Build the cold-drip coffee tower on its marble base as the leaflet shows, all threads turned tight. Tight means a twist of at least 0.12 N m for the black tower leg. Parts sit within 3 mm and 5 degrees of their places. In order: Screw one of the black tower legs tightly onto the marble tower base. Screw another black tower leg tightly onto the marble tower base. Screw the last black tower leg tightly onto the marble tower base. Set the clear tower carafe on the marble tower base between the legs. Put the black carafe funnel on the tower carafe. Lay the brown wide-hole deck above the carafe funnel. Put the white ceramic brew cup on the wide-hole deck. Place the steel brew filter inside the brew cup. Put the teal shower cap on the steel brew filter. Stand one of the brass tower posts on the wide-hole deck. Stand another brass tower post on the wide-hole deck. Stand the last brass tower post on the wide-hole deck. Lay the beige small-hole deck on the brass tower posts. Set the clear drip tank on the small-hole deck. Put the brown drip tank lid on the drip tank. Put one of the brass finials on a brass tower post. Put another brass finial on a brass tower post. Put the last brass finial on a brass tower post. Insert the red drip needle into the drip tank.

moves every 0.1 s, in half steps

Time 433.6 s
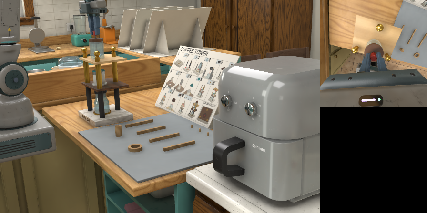C516 R435546680500600501577500436017e380475611

R500512500
R500510500
R500508500
R500506500
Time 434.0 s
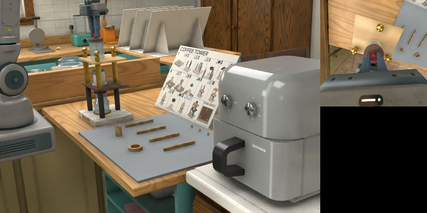C516 R435548680500600501577500436017e380475612

R500506500
R500506500
R500506500
R499504499
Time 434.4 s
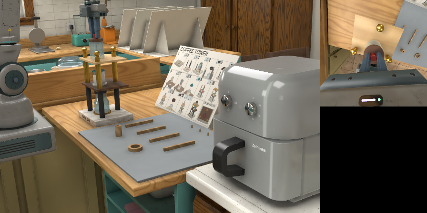C516 R435549680501600501577500436017e380475612

R499506499
R500500500
hold
hold
